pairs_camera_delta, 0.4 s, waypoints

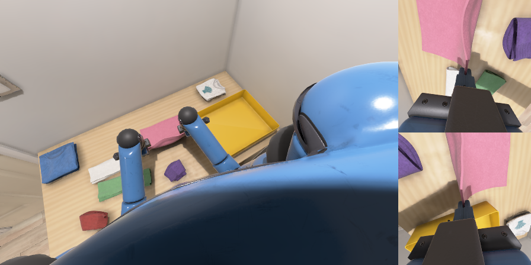R -61 -1 803, -8 28 96, -41 -88 22, 3. L -270 88 757, -8 29 95, 42 88 -23, 3. Base. Camera 831, 0 -45 -89

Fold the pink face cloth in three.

R: position x=+10 y=+27 z=+10 rotation rx=-5.1 ry=+2.1 rz=-1.0 grip=+2 | L: position x=+9 y=+27 z=+10 rotation rx=-4.5 ry=+2.0 rz=-1.0 grip=+2 | base forward=+0 left=+0 turn_left=+0.0
